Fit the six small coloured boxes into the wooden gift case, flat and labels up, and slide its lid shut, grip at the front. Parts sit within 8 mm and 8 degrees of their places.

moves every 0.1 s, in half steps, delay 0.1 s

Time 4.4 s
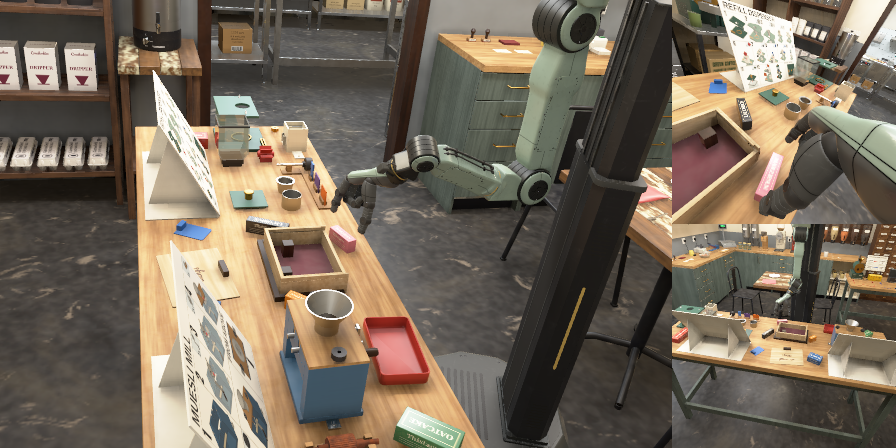C530 R529703605472594480441500581066t520498649i520614650m508552590r487548580e643675625

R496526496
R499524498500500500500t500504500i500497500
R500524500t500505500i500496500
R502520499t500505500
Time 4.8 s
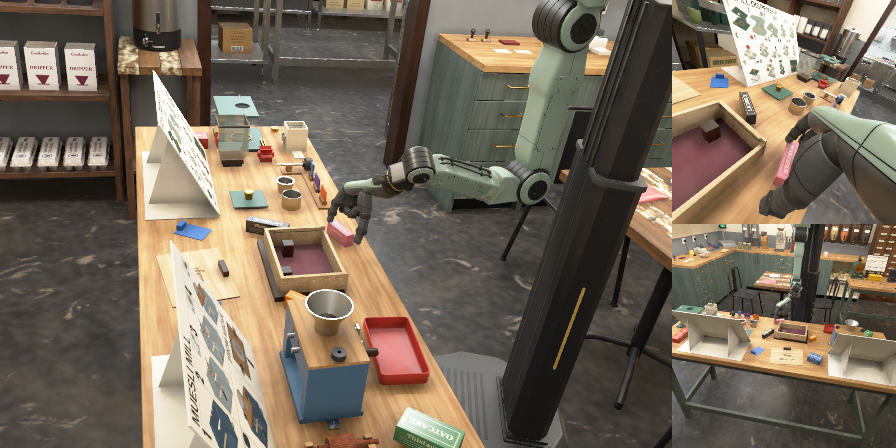C530 R528709604472594480441500581065t520499649i520614650m508552590r487548580e643675625

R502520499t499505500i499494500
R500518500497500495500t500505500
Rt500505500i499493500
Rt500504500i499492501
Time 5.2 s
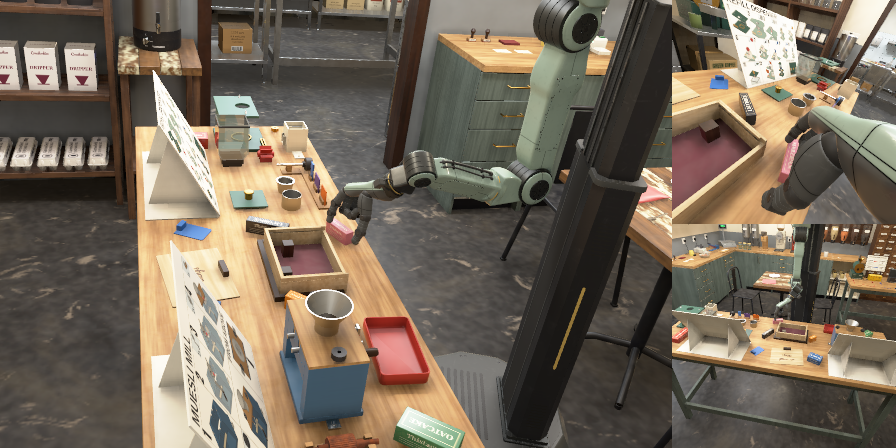C530 R528710604470594482441497581058t519505649i521613649m508552590r487548580e643675626

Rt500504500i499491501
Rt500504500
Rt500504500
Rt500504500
